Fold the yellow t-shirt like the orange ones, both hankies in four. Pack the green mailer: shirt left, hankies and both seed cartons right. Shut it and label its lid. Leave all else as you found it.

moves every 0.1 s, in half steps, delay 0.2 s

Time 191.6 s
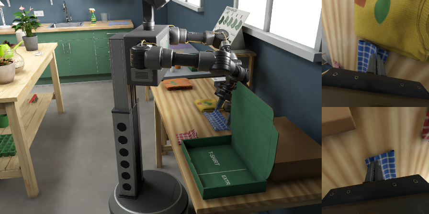C524 R590703635472596501405473486002e567601601 L583702685455588483587547513002e593602744

R508514500 L509512502501500504500
hold
hold
R500500500 L500500500
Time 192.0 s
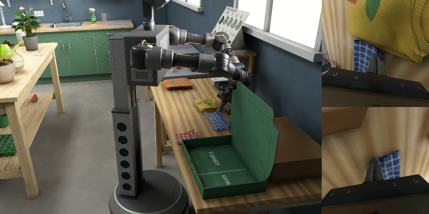C524 R592706635471596501405471486002e567606607 L585706685452586484586550513002e593606740

hold
hold
R504502499 L502500502
R508502500500500498510 L504500501500502500510
R513502502501500494506 L509500502500502498506
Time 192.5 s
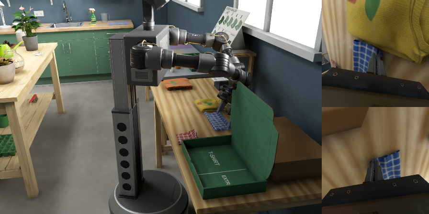C524 R592706635471596501405471486002e567606608 L586706685452586484586550513002e593606740

R515502501500500492512 L511498502501500496509
R517500503500500492500 L513496502501500494500
R515500503501500494516 L513496502501500494516
R515498503501500494500 L513496502501500494500
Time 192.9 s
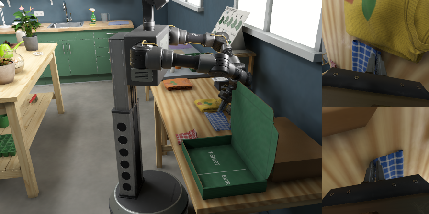C524 R595707635475597501404476486009e567606608 L588706686454588484587547513011e593605740

R513498504501500494504 L513498502501500494504
R513498502501500494500 L511498502501500494500
R508500500 L508498500501500496500
hold
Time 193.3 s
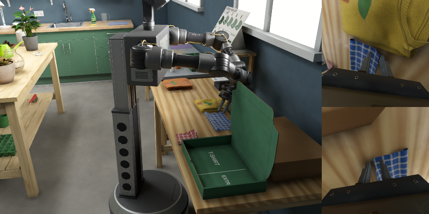C524 R598707636480598502403480486026e567605607 L590705686458590485589544513026e593604740

hold
R500500500
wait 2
R502490500501500496500 L503492504501500496500
R504480501503500493500 L505482505500500492503
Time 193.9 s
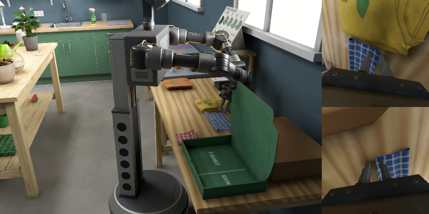C524 R599707636480598502403481486026e567605607 L591705686459590485589543513026e593603740

R505466503502500489500e501464473 L506470507502500487500e502462518
R504458507502498487504 L506464511503500485500
R500458512502488487500 L506462517503500483500
R493466516502478489506 L504464522501500485500
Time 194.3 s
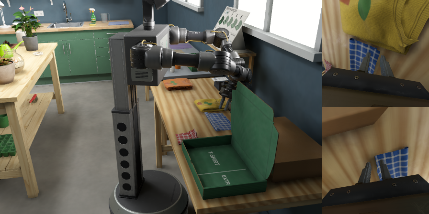C524 R600700637487599503402487485026e567599602 L592700688467593486593535514029e593597743

R489472518500470492500 L501468526500500488500
R487480519501464494500 L497474527498498490503
R484484520501462494500 L495476527498498490500
R484486520501462494504 L495476527498500490500
